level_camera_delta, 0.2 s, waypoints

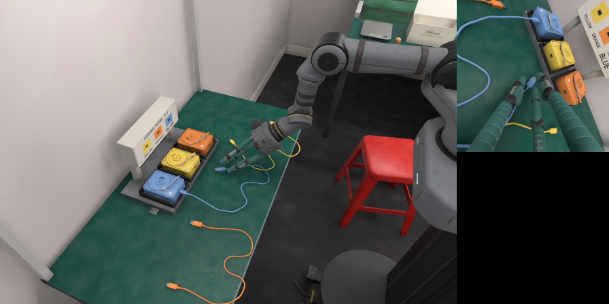R -6 837 746, -78 62 -12, -61 -79 -10, 31. Camera 880, 0 72 69, 100 1 0

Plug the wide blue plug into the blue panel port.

R495503503499501500496
